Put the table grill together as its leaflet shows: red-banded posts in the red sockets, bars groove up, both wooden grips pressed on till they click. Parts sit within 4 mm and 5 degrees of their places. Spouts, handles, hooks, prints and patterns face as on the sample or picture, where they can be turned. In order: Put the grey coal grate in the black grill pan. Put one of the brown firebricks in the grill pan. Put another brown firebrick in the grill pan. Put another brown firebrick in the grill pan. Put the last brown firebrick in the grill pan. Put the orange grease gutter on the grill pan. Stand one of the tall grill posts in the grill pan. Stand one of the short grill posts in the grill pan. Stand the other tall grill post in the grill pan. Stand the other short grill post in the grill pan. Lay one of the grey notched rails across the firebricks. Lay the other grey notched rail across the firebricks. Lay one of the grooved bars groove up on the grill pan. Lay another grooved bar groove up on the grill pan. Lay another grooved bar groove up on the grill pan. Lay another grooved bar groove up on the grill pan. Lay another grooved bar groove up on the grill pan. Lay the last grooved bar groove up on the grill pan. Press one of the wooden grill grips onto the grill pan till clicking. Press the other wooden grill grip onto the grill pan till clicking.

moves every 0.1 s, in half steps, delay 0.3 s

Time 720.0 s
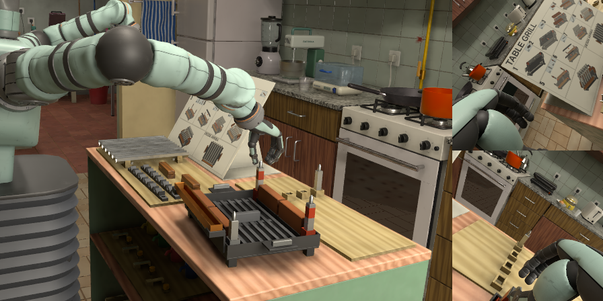C516 R524587541495598521592497539019t513524605i517555605m504556605e460526467 L434561700500600499400500498040t513487604i518435605m503434605e344545695

R583510562470502488500
R583512562472502487500
R576516557473504488500
R566524547476504489500
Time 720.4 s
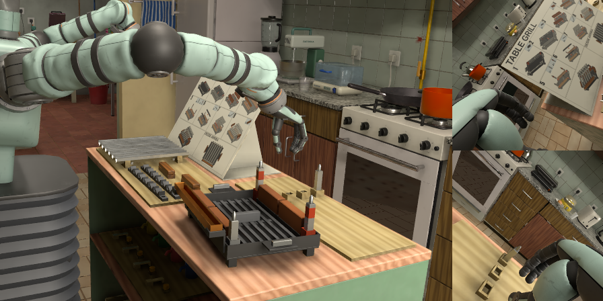C516 R540585552500600501593499538023t512522605i517557605m504557605e472526486 L435561701500600499400500498040t513487604i518435605m503434605e344545695

R546530535482502491500
R523532515
R506524501
R499510496
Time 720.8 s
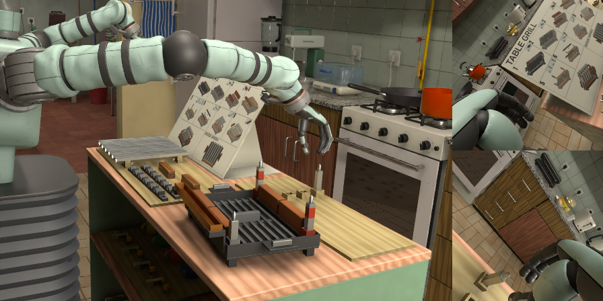C516 R557589564506598481593501536023t512522605i517557605m504557605e480531513 L434561701500600499400500498040t513487604i518435605m503434605e343545695

hold
R497500497499500498500
hold
hold
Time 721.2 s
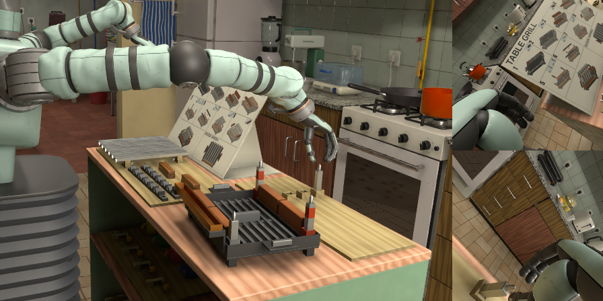C516 R561594566508597478594500535023t512522605i517557605m504557605e480535519 L434561701500600499400500498040t513487604i518435605m503434605e343545695

R496508498
R496518498
R497524497
R497524497
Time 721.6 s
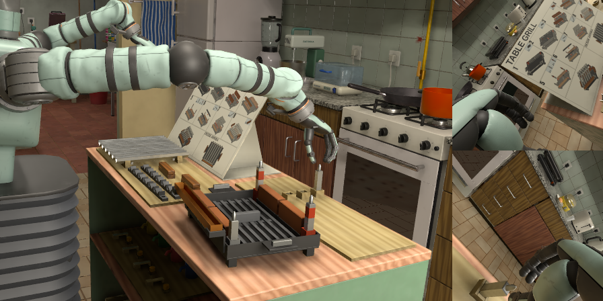C516 R561595566509597477594500535023t512522605i517557605m504557605e480536519 L434561701500600499400500498040t513487604i518435605m503434605e343545695

R497522497
R497518497t500504500i500498500m500497500
R497508497t500506500i500496500m500495500
Rt500506500m500495500
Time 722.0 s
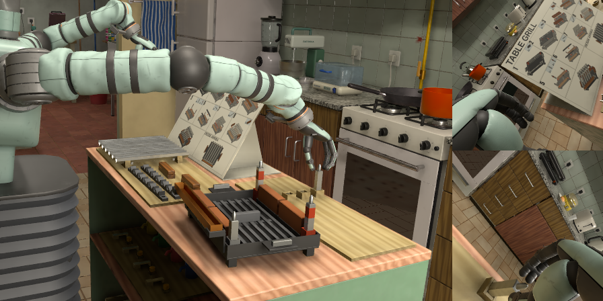C516 R560600566509597477594500535023t512522605i517557605m504557605e480538519 L434561701500600499400500498040t513487604i518435605m503434605e343545695

Rt500506500i500496500m500495500
Rt500505500i500496500m500495500
Rt500505500i500496500m500495500
R499498498t500500499i500495500m500500499
